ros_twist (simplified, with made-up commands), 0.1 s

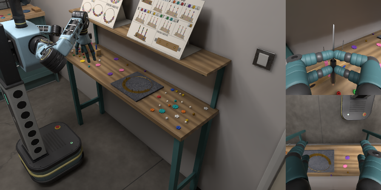R 251 -350 1072, 0 1 -100, 0 100 1, 112, tips 19 -66 131, 19 66 131, -19 66 131, -19 -66 131. L 544 163 958, 83 -49 -26, -52 -85 -3, 0, tips 19 6 107, 19 -6 107, -19 -9 109, -19 9 109. Base. Camera -362 -1513 1706, 55 60 -58, 74 -67 1

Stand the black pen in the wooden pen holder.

right_twist: {linear: {x: 0.000, y: 0.000, z: 0.000}, angular: {x: 0.00, y: 0.00, z: 0.00}}
right_gripper: {position: 0.112}
right_thumb: {thumb_x: 0.000, thumb_y: 0.000, thumb_z: 0.000}
right_index: {index_x: 0.000, index_y: 0.000, index_z: 0.000}
right_middle: {middle_x: 0.000, middle_y: 0.000, middle_z: 0.000}
right_ring: {ring_x: 0.000, ring_y: 0.000, ring_z: 0.000}
left_twist: {linear: {x: 0.045, y: 0.067, z: 0.064}, angular: {x: -0.41, y: -0.58, z: 0.01}}
left_gripper: {position: 0.000}
left_thumb: {thumb_x: 0.000, thumb_y: 0.000, thumb_z: 0.000}
left_index: {index_x: 0.000, index_y: 0.000, index_z: 0.000}
left_middle: {middle_x: 0.000, middle_y: 0.000, middle_z: 0.000}
left_ring: {ring_x: 0.000, ring_y: 0.000, ring_z: 0.000}
cmd_vel: {linear: {x: 0.000, y: 0.000}, angular: {z: 0.00}}
